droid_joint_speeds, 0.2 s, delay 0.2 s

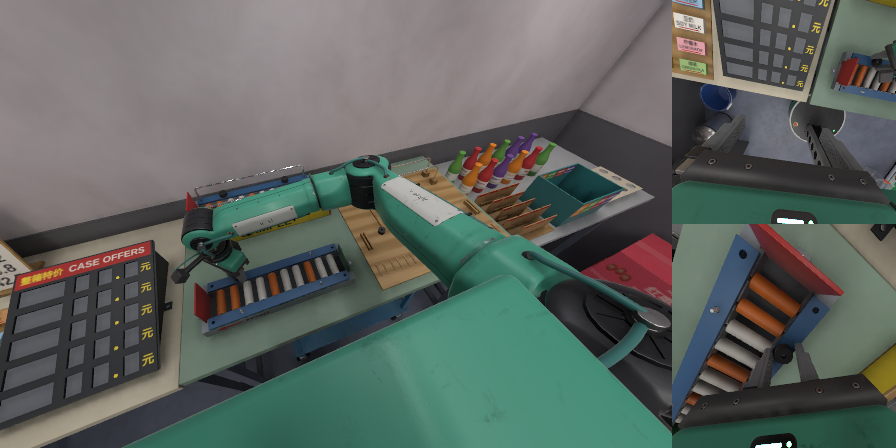R joints 76 2 -96 87 -103 84 -49, 505 122 896, -1 -1 -100, 71 70 -1, 32. L joints 19 104 -1 132 112 -94 41, 352 414 1173, 0 0 -100, 0 -100 0, 110. Torso joints 689. Base. Head -22 50. Camera 126 -26 1476, 59 -24 -77, -37 -93 0

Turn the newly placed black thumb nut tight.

[0.10, -0.03, -0.12, 0.00, 0.10, -0.10, -2.09, 0.71, 0.00, 0.00, 0.00, 0.00, 0.00, 0.00, 0.00, 0.00, 0.000, 0.000, 0.000, 0.00, 0.00, 0.00]
